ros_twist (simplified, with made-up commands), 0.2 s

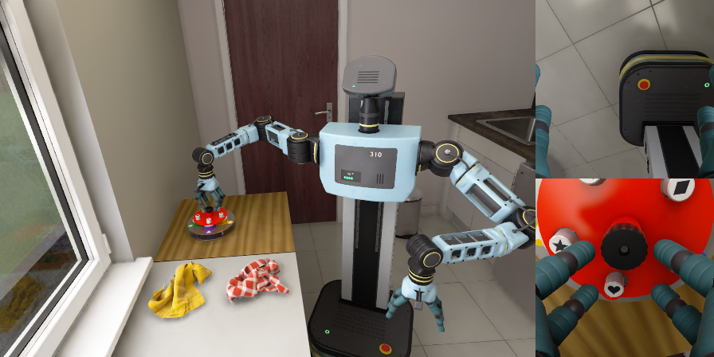R 154 -612 813, 0 0 -100, 3 -100 0, 39, tips 18 -28 131, 19 27 131, -19 29 131, -19 -29 131. L 390 197 719, 0 0 -100, 0 -100 0, 112, tips 19 66 131, 19 -66 131, -19 -66 131, -19 66 131. Base. Camera 1167 157 1493, -82 -40 -42, -41 91 -8

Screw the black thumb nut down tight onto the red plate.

right_twist: {linear: {x: 0.021, y: -0.038, z: 0.002}, angular: {x: 0.00, y: -0.04, z: 2.12}}
right_gripper: {position: 0.039}
right_thumb: {thumb_x: 0.000, thumb_y: 0.000, thumb_z: 0.000}
right_index: {index_x: 0.000, index_y: 0.000, index_z: 0.000}
right_middle: {middle_x: 0.000, middle_y: 0.000, middle_z: 0.000}
right_ring: {ring_x: 0.000, ring_y: 0.000, ring_z: 0.000}
left_twist: {linear: {x: 0.000, y: 0.000, z: 0.000}, angular: {x: 0.00, y: 0.00, z: 0.00}}
left_gripper: {position: 0.112}
left_thumb: {thumb_x: 0.000, thumb_y: 0.000, thumb_z: 0.000}
left_index: {index_x: 0.000, index_y: 0.000, index_z: 0.000}
left_middle: {middle_x: 0.000, middle_y: 0.000, middle_z: 0.000}
left_ring: {ring_x: 0.000, ring_y: 0.000, ring_z: 0.000}
cmd_vel: {linear: {x: 0.000, y: 0.000}, angular: {z: 0.00}}
